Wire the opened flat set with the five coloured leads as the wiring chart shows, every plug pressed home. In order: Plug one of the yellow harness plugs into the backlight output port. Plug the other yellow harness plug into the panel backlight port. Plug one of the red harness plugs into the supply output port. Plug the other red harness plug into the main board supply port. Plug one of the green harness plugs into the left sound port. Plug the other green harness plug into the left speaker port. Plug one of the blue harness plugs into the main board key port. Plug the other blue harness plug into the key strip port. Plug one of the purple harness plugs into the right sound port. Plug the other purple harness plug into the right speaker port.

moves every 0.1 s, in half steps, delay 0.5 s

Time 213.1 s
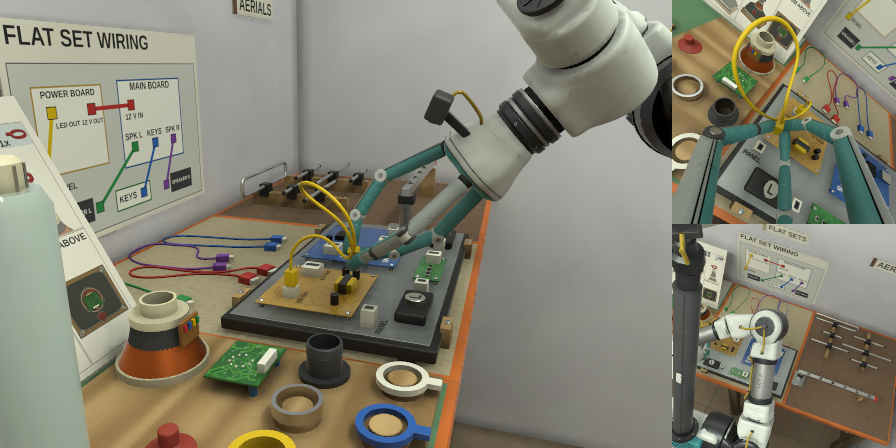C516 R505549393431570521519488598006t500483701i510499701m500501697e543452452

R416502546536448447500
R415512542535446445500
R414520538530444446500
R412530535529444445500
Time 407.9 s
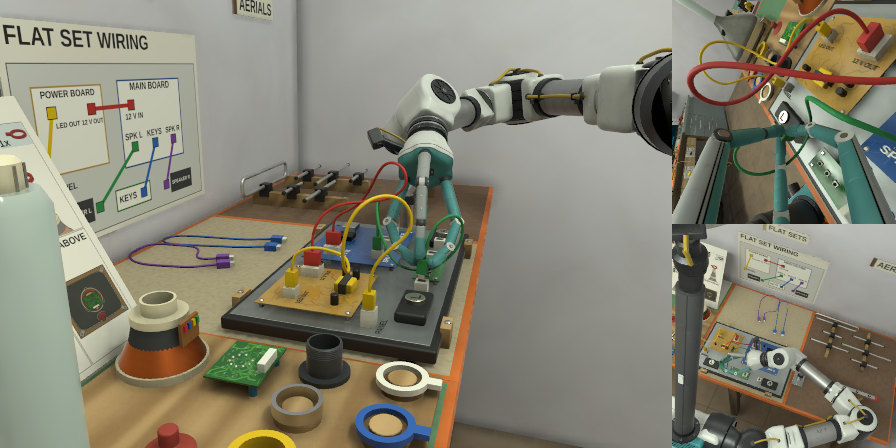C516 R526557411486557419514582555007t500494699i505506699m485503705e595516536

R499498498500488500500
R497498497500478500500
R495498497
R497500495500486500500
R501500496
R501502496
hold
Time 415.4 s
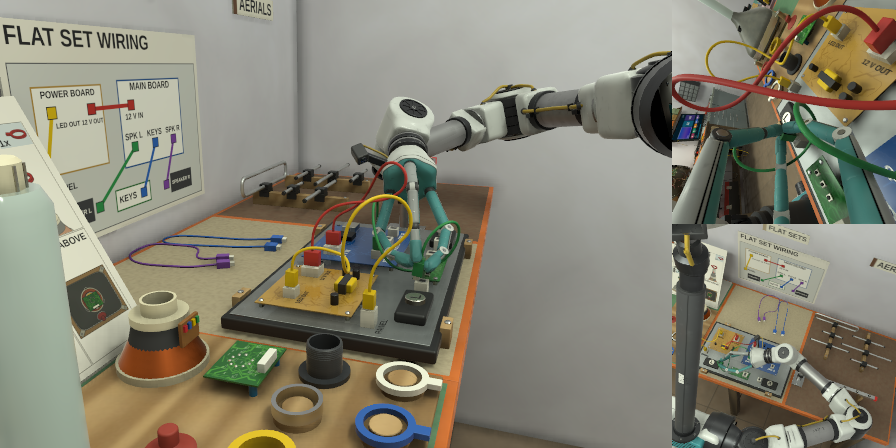C516 R525558410496546412512588546006t500493699i507499698m486503704e593524535

R505498495498500491500t500502500i493510499
R507500496496500484500i491507498
R505500497496500484500t500500498i491502496
hold
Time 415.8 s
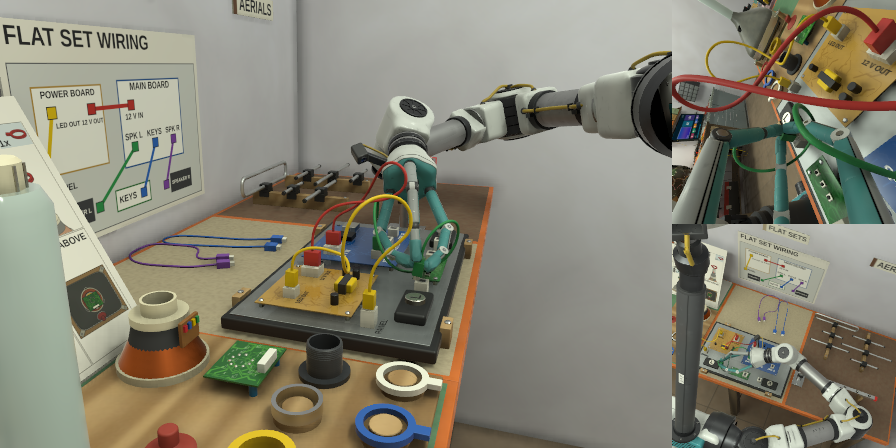C516 R525558410496547412512588546006t500493699i507500699m486503705e593523535

hold
Rt500497502i501492500
Rt500495503i501487500
Rt500495504i500485500
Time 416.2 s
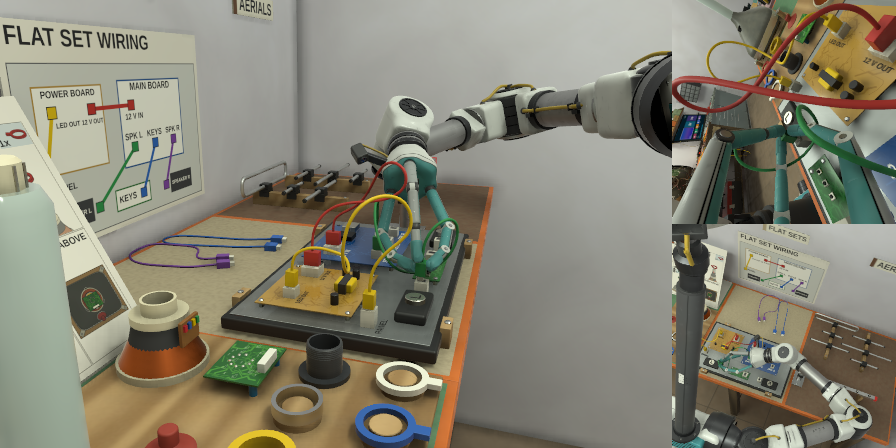C516 R525558409497546411515588545007t500496700i506509701m485504705e592524535

Ri496489499
Rt500503499i491498498m510496497
Rt500509496i487509497m510495498
hold
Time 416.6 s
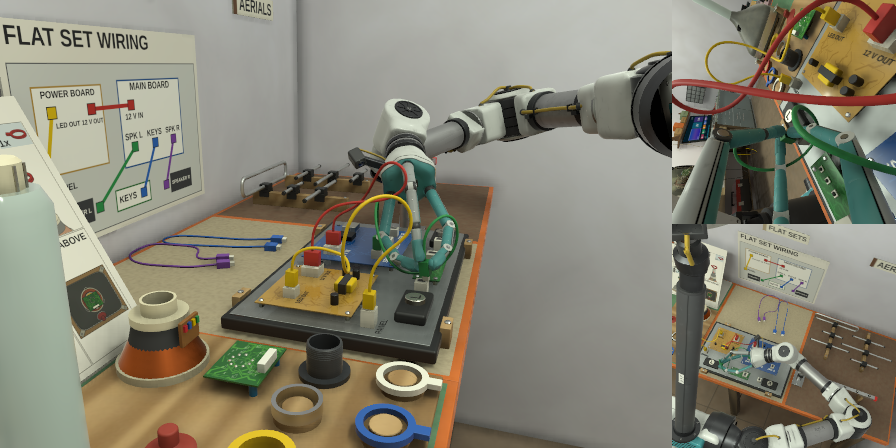C516 R526558409499545411519588544007t500495699i506507699m485503705e592524535

Rt500504497i496509498
Ri494510498
Rt500501500i492511497
Ri489511497
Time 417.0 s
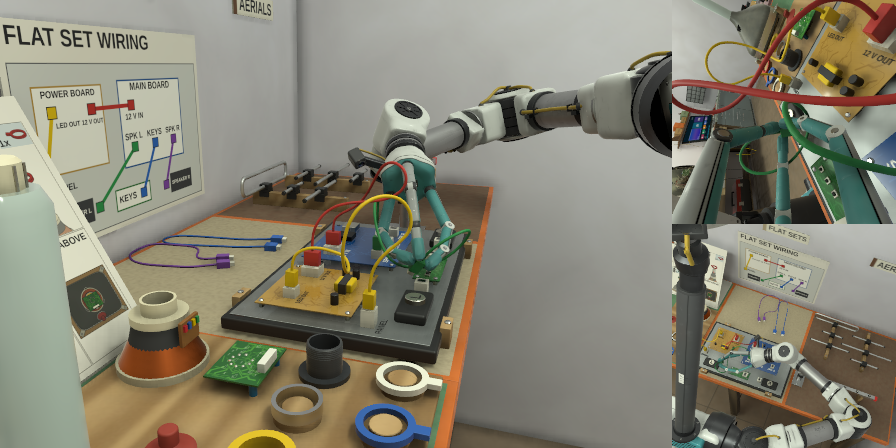C516 R526558409499545411519588544010t500488703i510494701m490504704e592524535

R503500497i488509498
Ri487505499
hold
hold
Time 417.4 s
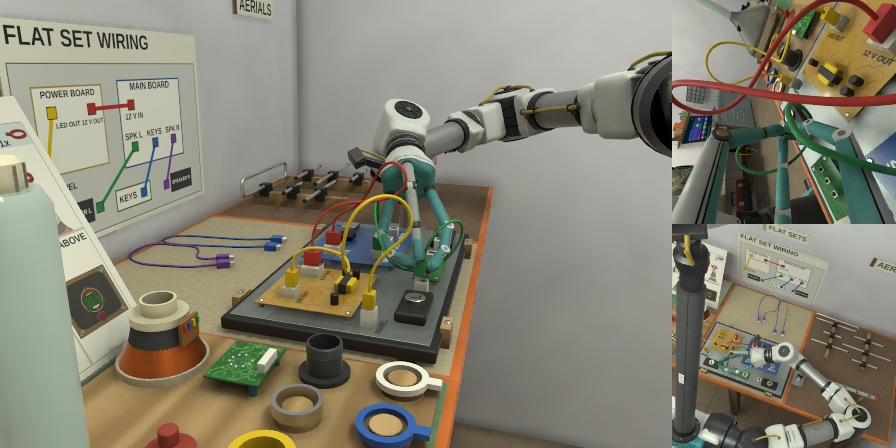C516 R526558409499545411519588544006t500493699i508502699m488505706e592524535

hold
R497500495498492491500
R493500494498486485500
R494502492498486485500
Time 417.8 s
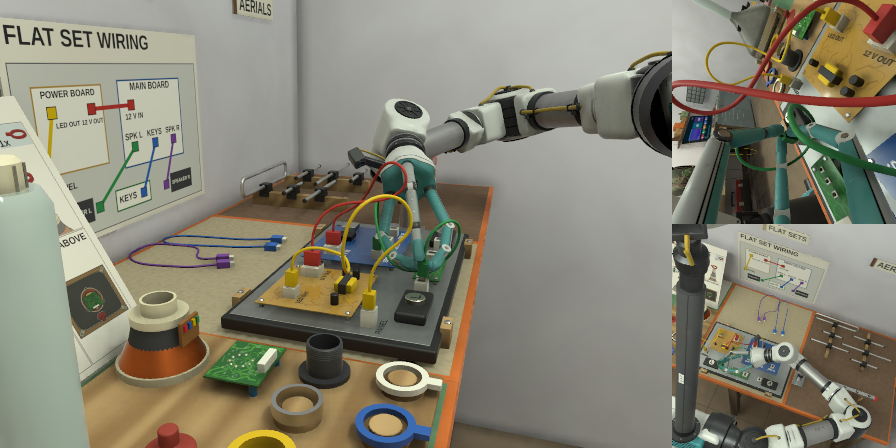C516 R526558409499545411519588544007t500493700i506507699m486504706e592524535

R496502493
R498502491
R498504493
R498504493
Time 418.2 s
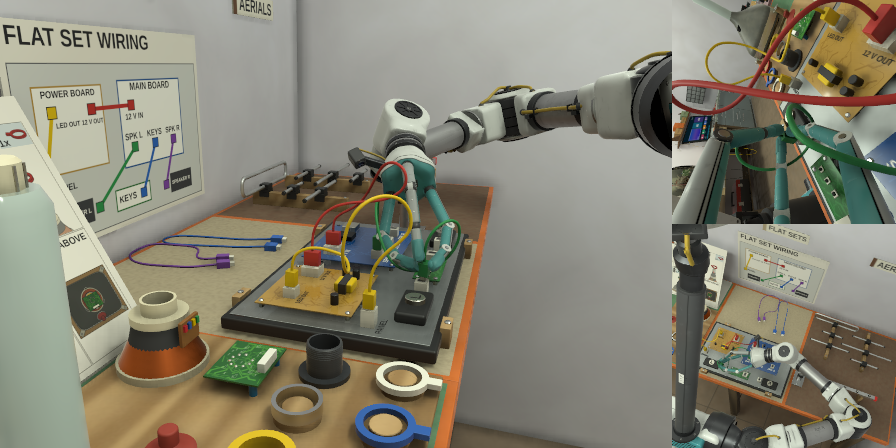C516 R526558410500545411519588544007t500493700i505507700m485504706e592524535

R498504493
hold
R501504496
R503504497
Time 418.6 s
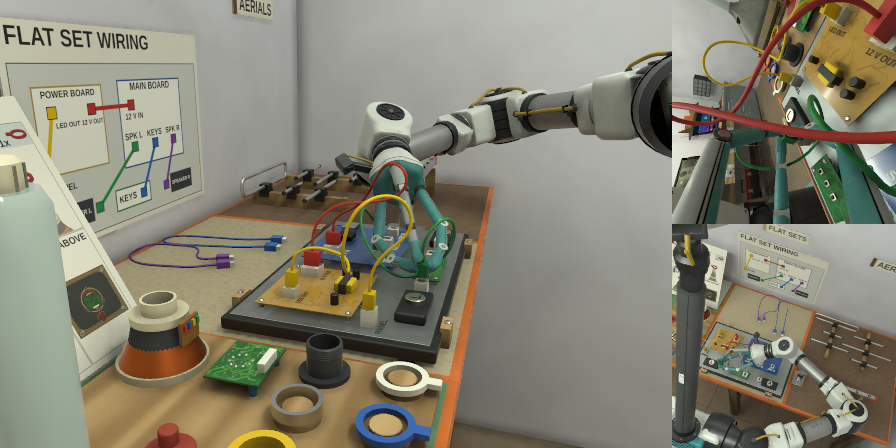C516 R525558409508543410522587544007t500493700i505507700m485504706e587525533

hold
hold
R505502495501498504500
R507500496501498511500
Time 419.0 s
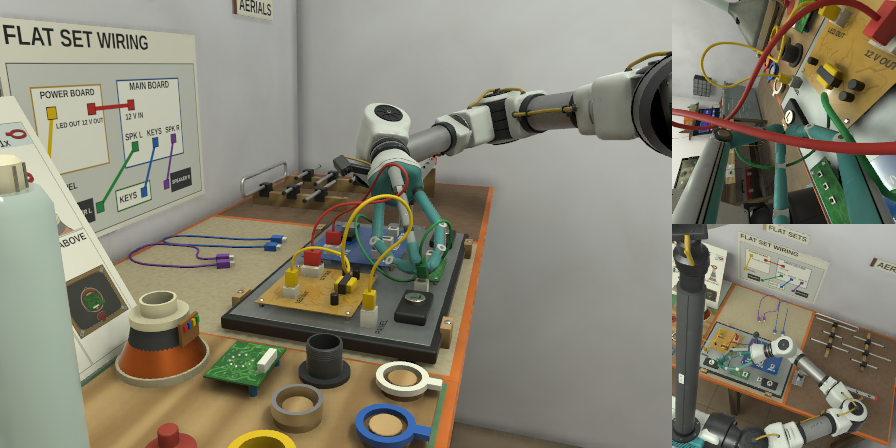C516 R524559409508543410522587544008t500493700i504507700m485503706e586525533

hold
R505500495
R503502495501500502500
hold
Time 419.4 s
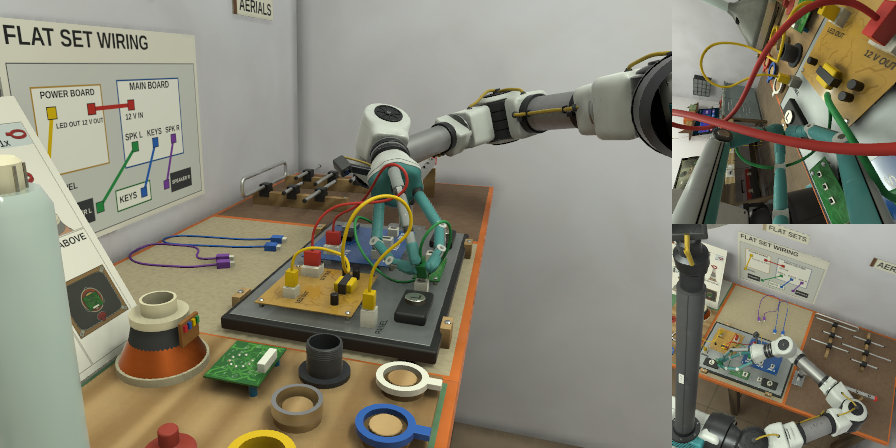C516 R524559409508544410522587544008t500492700i504506700m484502706e586525533

hold
hold
R504502499
R506502501
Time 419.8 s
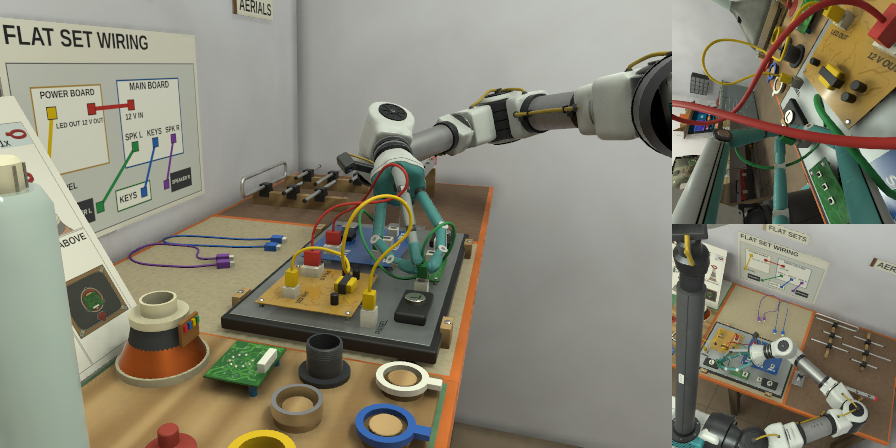C516 R525559409506544411518588545008t500492700i504506700m484502706e587525533

R507502504
R507502504
R506498501
R504494499
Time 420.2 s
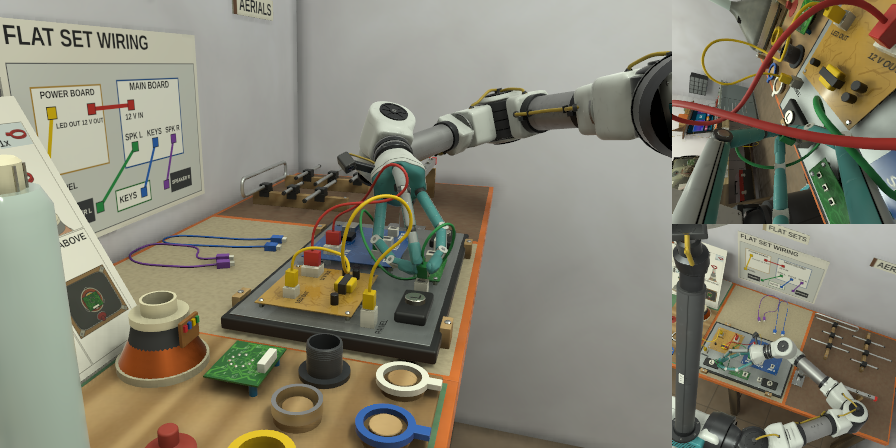C516 R525559408506545411518588545007t500492700i504506700m484502706e587525533

R503492497504504499500
R501492496507510498500
R501494496507510498500
hold
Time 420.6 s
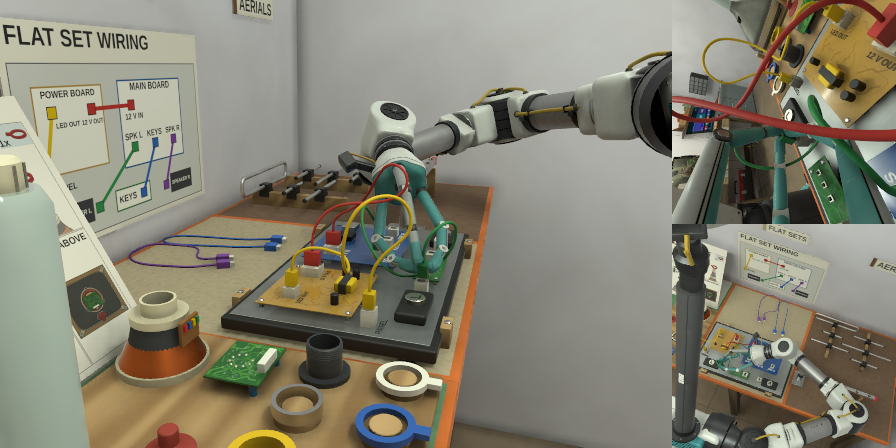C516 R525559409506545411518588545007t500492700i504505700m484502706e588525533

hold
hold
hold
R501498496
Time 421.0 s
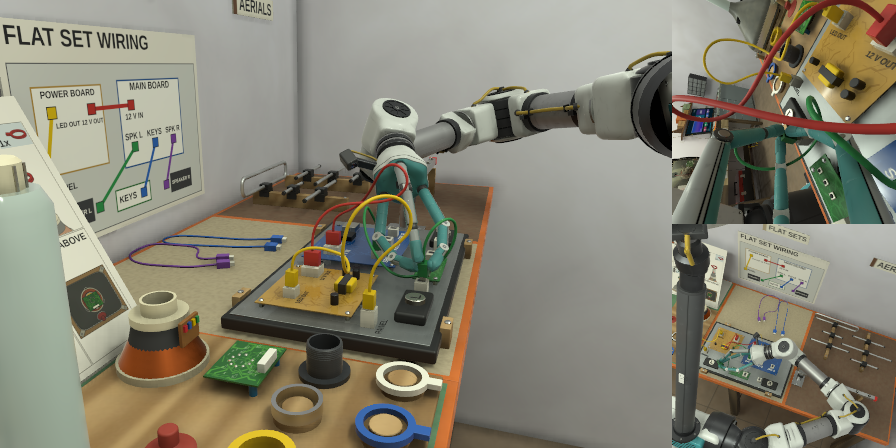C516 R525558409504546411519587546007t500494700i505507700m485503706e588524534

hold
hold
hold
hold
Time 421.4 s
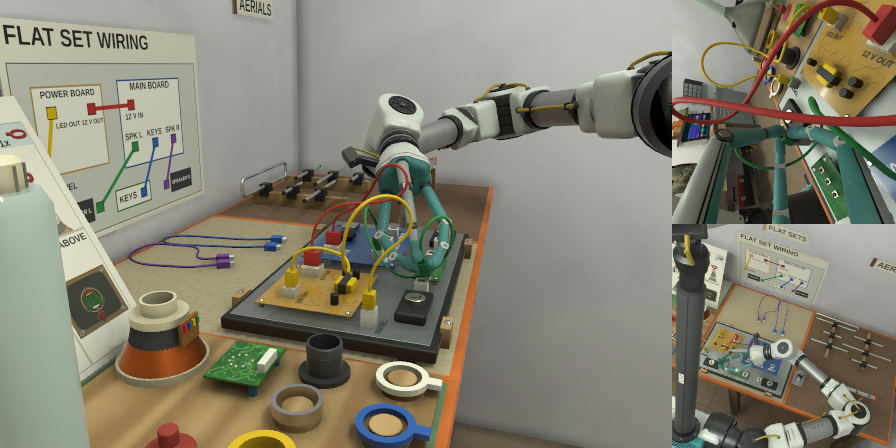C516 R525558409502547412521586547008t500495700i503509700m484502706e589523534

hold
hold
hold
hold
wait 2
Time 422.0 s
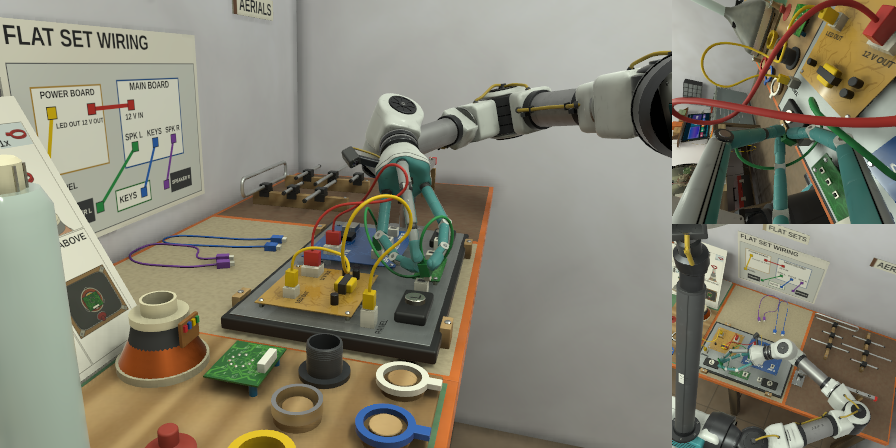C516 R525558409502547412521586547008t500495700i503509700m484502706e589523534

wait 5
R500496498
hold
R501494496500496508500e500496500
R501494496500490515500
R501494496501486521500
R501496496500484523500
R501496496500484525500
R501496496500484525500
R501496496498484524500
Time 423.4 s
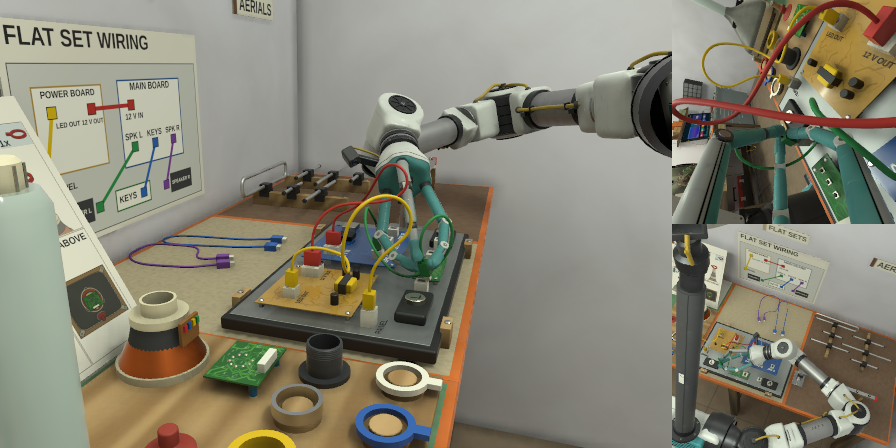C516 R525558409502547412520586547008t500495699i503510700m484502706e588523534

R501498494499484522500
R501498496500488516500
R501498496500492510500
hold
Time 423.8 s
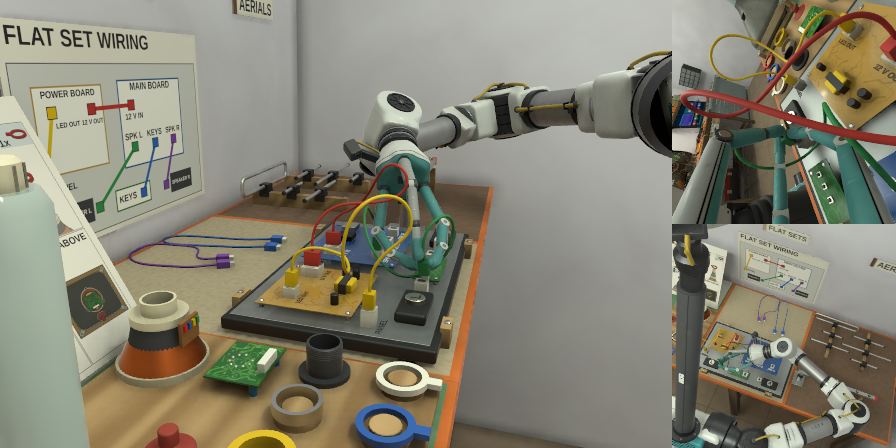C516 R525557409504548412506588548008t500495699i503510700m484502706e587523534

hold
hold
hold
hold
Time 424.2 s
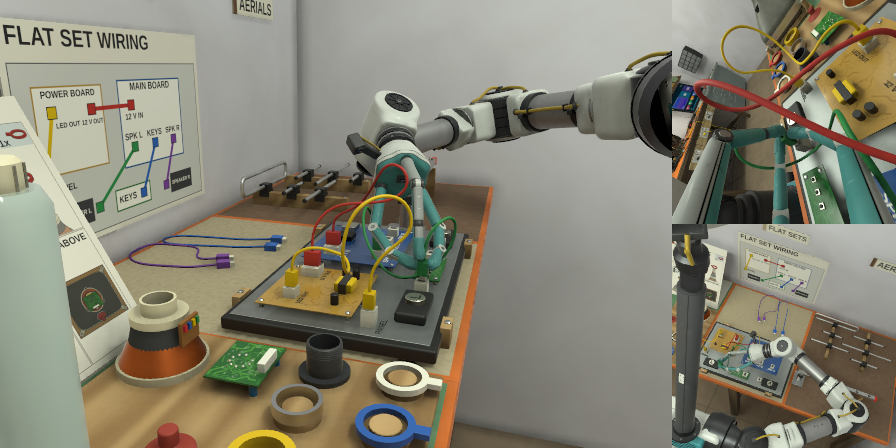C516 R525557409505548412492588547008t500495699i503510700m484502706e587525533

hold
hold
R500502498
R500504498
R500506498
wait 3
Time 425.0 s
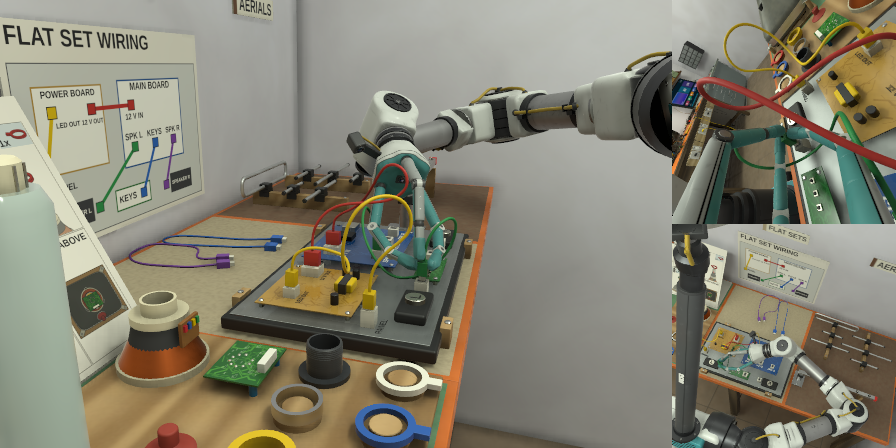C516 R525557408506547412489588547008t500495699i503510700m484503706e586525533

hold
R502502499
R502504499
R502506500
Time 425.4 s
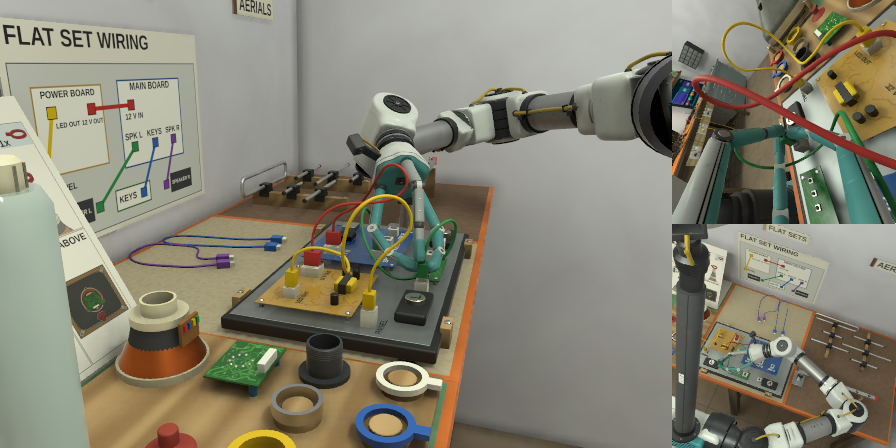C516 R525558408506547412489588547008t500494700i503509700m484502706e586525533

R501508502
hold
hold
hold
R501508502
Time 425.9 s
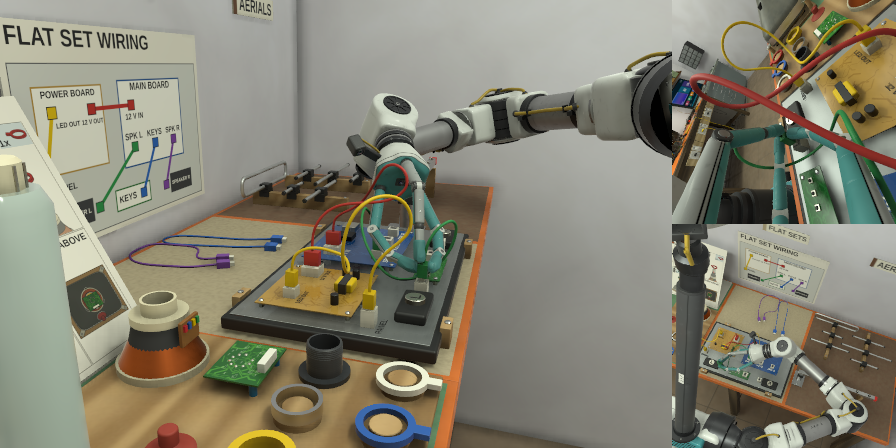C516 R525558409505547412489588547009t500494700i503509700m484501706e587526533

R501510504
R501510504
hold
Ri504492499
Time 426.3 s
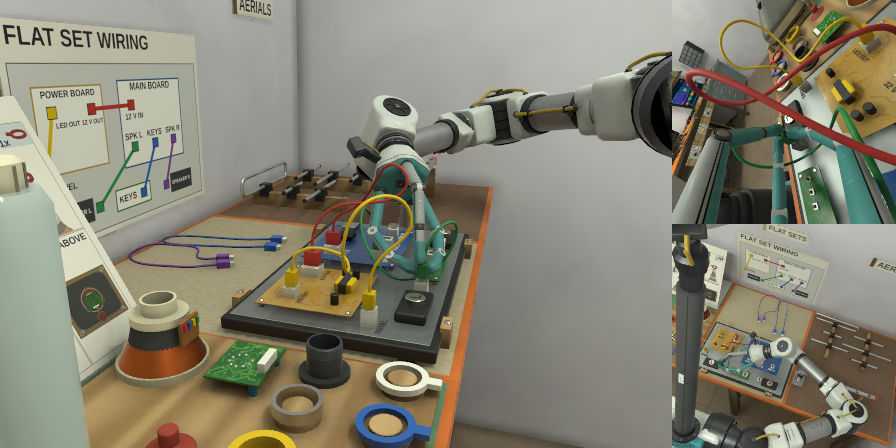C516 R525558409506547412489588546009t500492700i503509700m484499706e587526533

R502506500t500506498i507486499
Rt500509496i507486498
Rt500512495i503494499
Rt500515494i497504500
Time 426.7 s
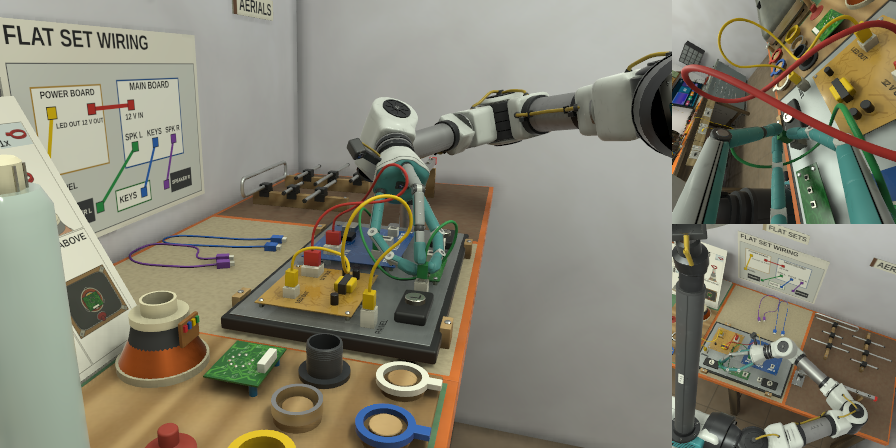C516 R525559409506547412489588546010t500491701i503509700m484497706e587526533

Rt500516495i496507501
hold
hold
hold
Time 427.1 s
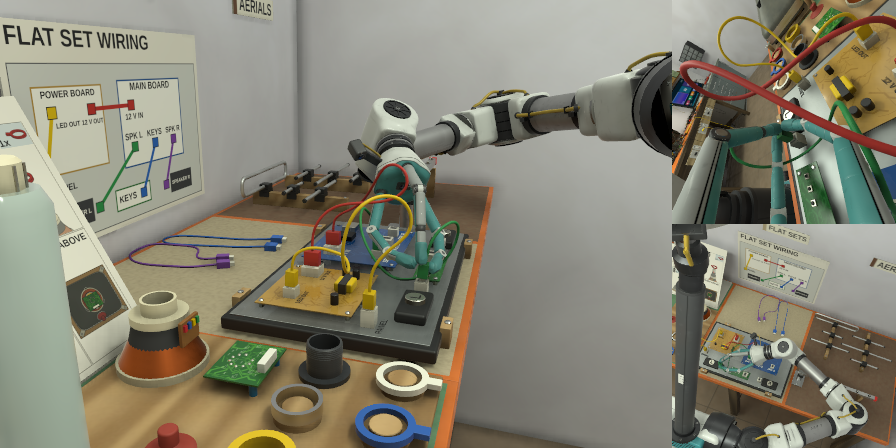C516 R526559410506547412489588546011t500491700i510496699m485497705e588526533

R498512500
R498516500
hold
Rt500498501i497502499
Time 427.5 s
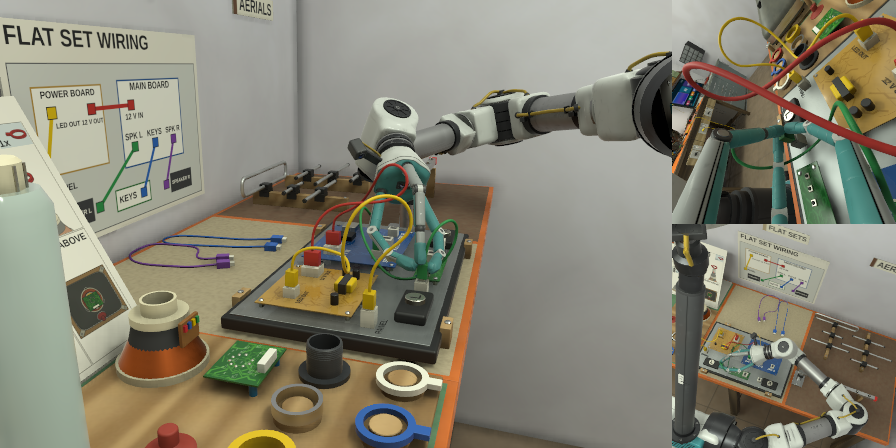C516 R526559410506547412489588546006t500495699i508502700m485499705e588526533

Rt500496502i495502499
Rt500496502i494502499
Rt500500501i495501500
Rt500503500i496500500
